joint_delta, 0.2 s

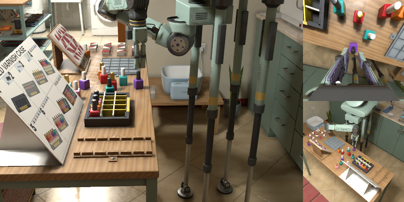R joints 31 110 -59 127 -55 101 -81, 466 201 111, 0 0 -100, 10 -99 0, 26. Torso joints 573. Base. Camera 737 1594 562, -21 -89 -40, -97 23 1

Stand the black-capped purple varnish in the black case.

R500498497501499499500500
